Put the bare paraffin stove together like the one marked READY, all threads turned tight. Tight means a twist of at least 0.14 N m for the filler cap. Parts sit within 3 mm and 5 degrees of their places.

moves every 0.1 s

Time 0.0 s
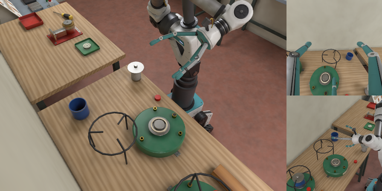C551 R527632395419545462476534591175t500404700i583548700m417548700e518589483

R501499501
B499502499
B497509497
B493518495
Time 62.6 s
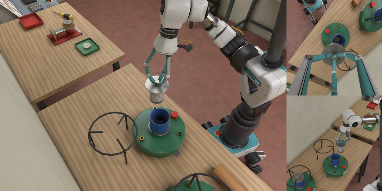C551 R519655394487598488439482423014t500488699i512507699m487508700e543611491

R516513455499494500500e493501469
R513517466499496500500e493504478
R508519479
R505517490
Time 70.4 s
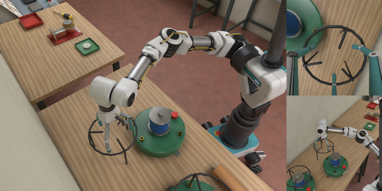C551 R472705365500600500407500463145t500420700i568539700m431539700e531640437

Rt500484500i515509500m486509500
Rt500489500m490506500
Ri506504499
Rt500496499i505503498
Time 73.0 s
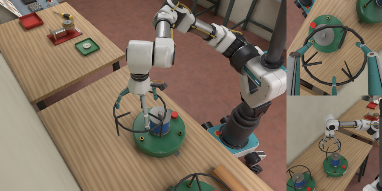C551 R501676375499600499431499427173t500406700i580545701m420546701e534620460

R551495517501484499500t500485494i522515489m481510491e501495529
R549500516501486499500t500484493i523515488m480511490e500498526
R543506513500489499500e499500521
R534512510500493499500t500483493i524516488m479511490
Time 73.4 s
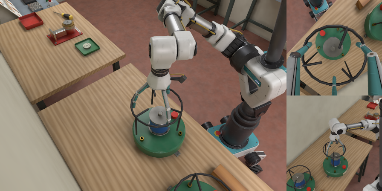C551 R519677381499600500446499416173t500406701i580546701m420547701e535618470

R521515506500496499500i524516487m478511489
R511515503t500482493i525516487m478512489
R504512500t500482492i525516486m477512488
R502508499t500481492i525517485
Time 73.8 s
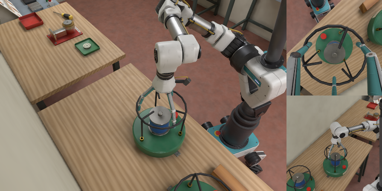C551 R523682382499600500448499415174t500406701i581546701m420547701e534620473

Ri526517485m476513488
R502500500t500480491i527518484m476513487
Ri528518484m475514487
Ri529518483
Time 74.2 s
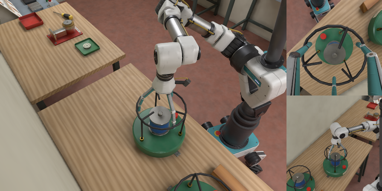C551 R523683382500600500448500415173t500406700i580546701m419546701e534621473

Ri529519483
Ri530519482m474515486
hold
Rt500479491i531519481m473515485
Ri532520481
R502498499t500478491i533520481m472515485
R501500499
R501503499i534521480m471516484
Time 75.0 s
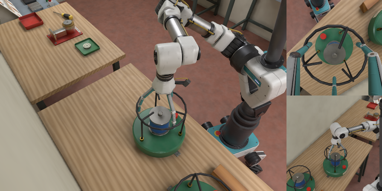C551 R523684382500600500448500415173t500407701i580546701m420547701e534621473

R500506499t500477490i534521480m470516484
R500507499i535521479m469516483
R501507499i535522479
R501507499i536522478m468516482
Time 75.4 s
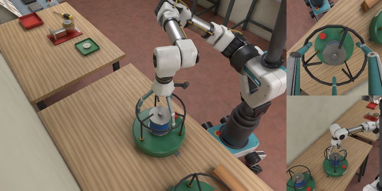C551 R522687382500600500448500415173t500407701i580546701m419547701e533622473

R502506499
R501506499i537522478m467517482
R502505500m467517481
R502503500
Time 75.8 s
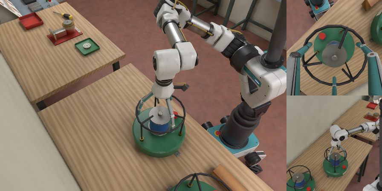C551 R522690382500600500448500415173t500407701i580547701m419547701e532624473

R502501499t500476490m466517481
Ri537522477m465517480
R501499499
Ri538522477
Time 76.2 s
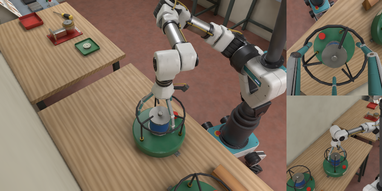C551 R522690382500600500448500415174t500406701i580547701m419547701e532624473

R501499500500500500500m464518479
hold
Rt500477490
Rm463518478
hold
R501499499t500477490
hold
Rt500478490
hold
Ri538521477
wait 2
R501498499t500497497i509504494m492503495
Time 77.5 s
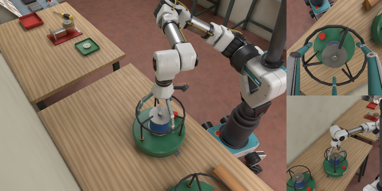C551 R522690382500600500448500415173t500407701i580547701m419547701e532624473

R501497499t500507499i497497498m504497498
R501495499t500509499i494495499m507495499
R501491499t500513500i491494500m510494500
R502488499t500508502i489494503m511494503
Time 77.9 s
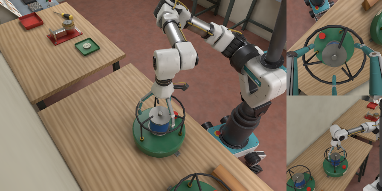C551 R522689381500600500448500415150t500420699i571541700m429541700e532624473

R502483500t500525502i467481503m533481503e504493500
R502475500t500501499i499499499m502499499e506490500
R503468501500500501500t500508500i492495500m509495500e508486499
R509466506498500503500t500488498i515509497m484509497
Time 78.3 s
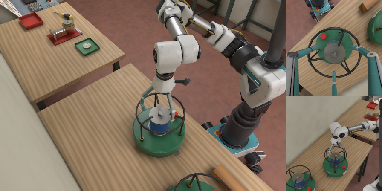C551 R522680382499600500448500415122t500430701i558533702m443533701e534620472

R516466514495500505500
R527470525492500509500t500492499
R535474533489500511500
R539481536488500512500e518493562
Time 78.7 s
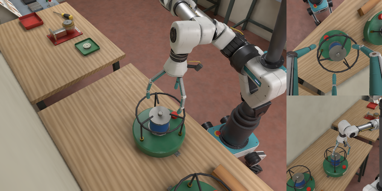C551 R531670390488599490449485415143t500422700i567539700m432539699e539615484

R539486536489500512500
R534491531491500510500
R529493526492499508500
R523495519495499505500
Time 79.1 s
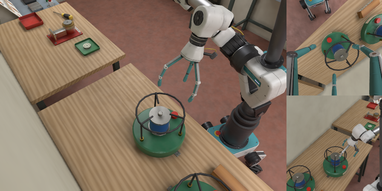C551 R541667400476595478452469418143t500422700i567539700m432539699e545614502

R518496515497500503500
R513498510
R509498506
R506498503500500500500
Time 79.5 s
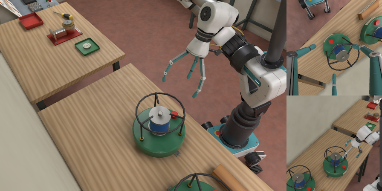C551 R545666403474594477452467419143t500422700i567539700m432539699e548614508

R504498501
hold
R502499500
hold
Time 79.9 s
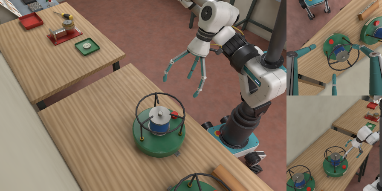C551 R546666403474594477452467419143t500422700i567539700m432539699e548614508

hold
hold
hold
hold
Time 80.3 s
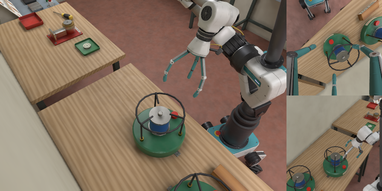C551 R546666404474594477453467419143t500422700i567539700m432539699e548614508

hold
hold
hold
hold
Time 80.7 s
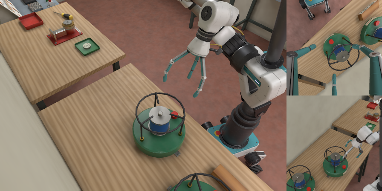C551 R546666404474594477452467419143t500422700i567539700m432539699e548614508

done
